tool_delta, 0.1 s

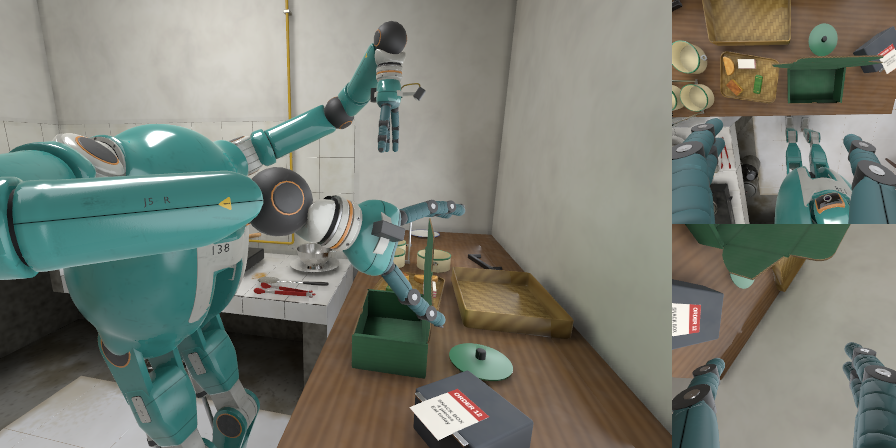R 142 146 420, 86 39 32, 21 -86 47, 126, tips 0 -75 146, 12 74 147, -12 74 147. L 123 -8 824, 0 100 0, -29 0 -96, 126, tips 0 75 145, 12 -74 147, -12 -74 147. Base. Camera 436, 0 22 98, 100 0 0

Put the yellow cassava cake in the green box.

R514483494507505498500t500500500i500500500m500500500 L500500499500500500500 B500500500
